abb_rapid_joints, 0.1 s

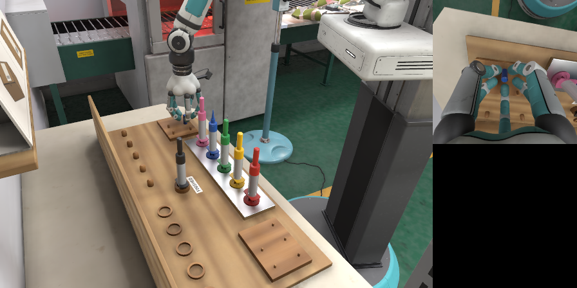R joints 8 54 99 0 27 -76, 582 -74 58, 0 0 -100, 38 93 0, 30, tips 0 -23 147, 22 -7 146, 14 18 146, -13 19 146, -22 -7 147. Torso joints 789. Base. Camera 554 879 588, -7 -82 -56, -100 8 1
MoveAbsJ [8.1,53.8,99.2,0.0,27.2,-75.9], vmax, fine, tool0;
g_MoveTo 30.1;
Set_thumb [0.0,-23.1,146.5];
Set_index [21.6,-7.5,146.0];
Set_middle [13.9,18.2,146.3];
Set_ring [-13.4,18.7,146.2];
Set_little [-22.1,-7.2,146.9];
Set_torso [789.0];
Set_base [0.0,0.0,0.0];

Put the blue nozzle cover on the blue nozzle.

MoveAbsJ [8.1,54.9,98.6,0.0,26.7,-69.4], vmax, fine, tool0;
Set_thumb [0.0,-23.6,146.4];
Set_index [21.7,-7.6,146.0];
Set_middle [14.0,18.2,146.2];
Set_ring [-13.5,18.9,146.1];
Set_little [-22.5,-7.1,146.2];
Set_base [0.0,0.1,0.0];
